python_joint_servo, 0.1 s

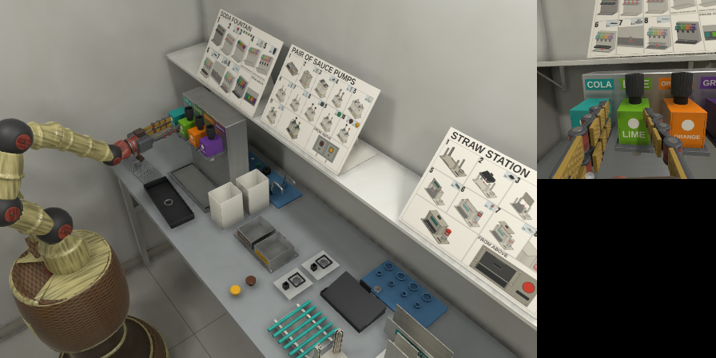R joints -20 -33 55 116 19 -49 -13, 597 137 333, 99 11 -1, 11 -99 1, 48. Torso joints 152. Base. Camera -65 -1351 1398, 47 60 -65, 78 -63 -2
arm.servo_j([-0.352, -0.577, 0.958, 2.019, 0.330, -0.851, -0.226])
arm.gripper.move(0.048)
torso.move(0.152)
base.move(0.000, 0.000, 0.000)

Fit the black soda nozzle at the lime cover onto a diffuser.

arm.servo_j([-0.409, -0.506, 0.907, 1.951, 0.575, -0.862, -0.402])
arm.gripper.move(0.047)
